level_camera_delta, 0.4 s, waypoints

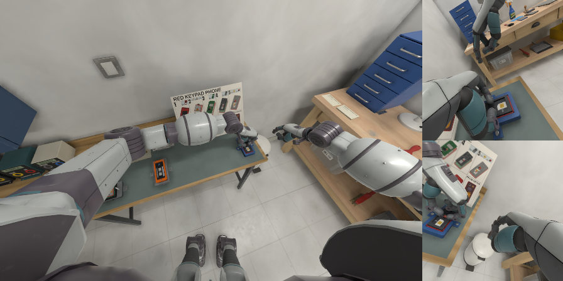R 404 663 436, 0 100 -1, -14 1 99, 0, tips 44 96 117, 40 136 150, 7 50 80. L 214 727 459, 4 100 -8, -90 0 -44, 3, tips 24 -42 134, 27 -75 136, 9 -54 92. Base. Head 2 56. Camera 758, 0 83 56, 100 0 0

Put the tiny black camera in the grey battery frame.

R500500500500500500501t500500500i500499500m500500500 L446470483502486499505t500505500i499496500m500500501 B500500500 E499500
